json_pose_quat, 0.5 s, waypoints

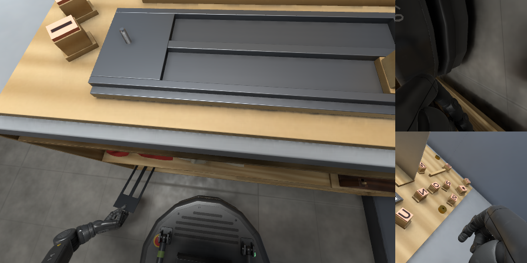R 407 -383 975, 20 6 -98, 96 20 20, 25, tips 15 19 125, 15 74 125, 6 43 74, -10 40 66, -22 39 60. L 176 404 185, 83 -12 -54, 33 89 30, 0, tips -3 -56 116, 19 -35 119, 9 -55 127, -10 -43 56, -22 -42 51. Base. Head 7 42. Camera 304 10 1007, 32 9 -94, 11 -99 -6
{"right": {"position": [0.407, -0.383, 0.975], "rotation": [0.058, 0.625, 0.774, 0.085], "gripper": 0.025, "thumb": [0.015, 0.019, 0.125], "index": [0.015, 0.074, 0.125], "middle": [0.006, 0.043, 0.074], "ring": [-0.010, 0.040, 0.066], "little": [-0.022, 0.039, 0.060]}, "left": {"position": [0.176, 0.404, 0.185], "rotation": [0.474, 0.223, 0.850, 0.054], "gripper": 0.000, "thumb": [-0.003, -0.056, 0.116], "index": [0.019, -0.035, 0.119], "middle": [0.009, -0.055, 0.127], "ring": [-0.010, -0.043, 0.056], "little": [-0.022, -0.042, 0.051]}, "base": [0.000, 0.000, 0.000], "head": [0.120, 0.739]}

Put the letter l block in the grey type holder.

{"right": {"ring": [-0.010, 0.041, 0.065], "little": [-0.021, 0.039, 0.059]}, "left": {"position": [0.177, 0.402, 0.186], "rotation": [0.477, 0.283, 0.825, 0.112], "thumb": [0.018, -0.074, 0.107], "index": [0.018, -0.032, 0.118], "middle": [0.004, -0.032, 0.114]}}
